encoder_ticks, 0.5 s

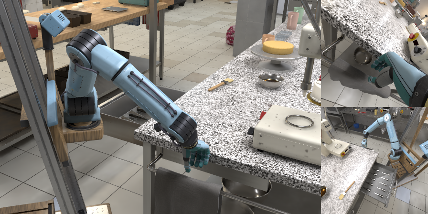R joints 93 42 46 104 11 50 -106, 591 -445 125, 0 0 -100, 71 70 0, 29, tips 15 24 125, 22 67 127, 4 69 126, -13 68 122, -28 72 110. Torso joints 508. Camera 170 -1552 889, 24 88 -42, 97 -26 2
3102,2521,2570,3236,2169,2617,844,29,15,24,125,22,67,127,4,69,126,-13,68,122,-28,72,110,508

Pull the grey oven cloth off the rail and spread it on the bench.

3111,2545,2556,3222,2155,2621,826,44,15,18,124,21,77,126,4,77,125,-12,77,121,-28,78,109,508
